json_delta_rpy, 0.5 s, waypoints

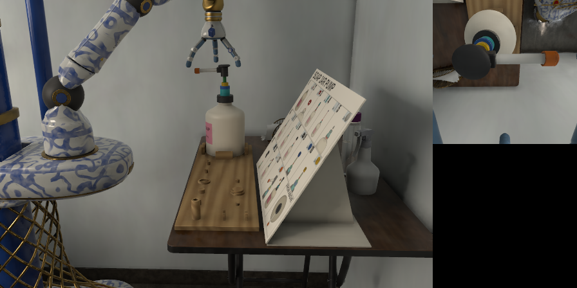R 472 337 324, 0 1 -100, -86 52 0, 142, tips 0 -98 136, 84 49 137, -84 49 136. Base. Camera 545 -1135 476, -5 96 -29, 100 4 -1

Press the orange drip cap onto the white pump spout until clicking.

{"arm": {"position": {"x": -1.1, "y": -0.1, "z": -12.1}, "rotation": {"roll": 0.0, "pitch": -0.2, "yaw": -0.1}, "thumb": {"thumb_x": 0.0, "thumb_y": 2.9, "thumb_z": 1.9}, "index": {"index_x": -2.4, "index_y": -1.5, "index_z": 1.9}, "middle": {"middle_x": 1.5, "middle_y": -0.9, "middle_z": 1.4}}, "base": {"forward": 0.0, "left": 0.1, "turn_left": 0.0}}
